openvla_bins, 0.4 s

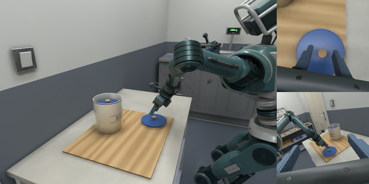R 381 -275 1118, -76 29 -58, -64 -21 74, 110. L 87 105 949, -40 72 56, 54 -30 78, 45. Base. Camera 505, 0 -94 -35

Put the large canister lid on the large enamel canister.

128 128 128 128 128 128 255 129 133 130 128 129 129 104 128 128 128
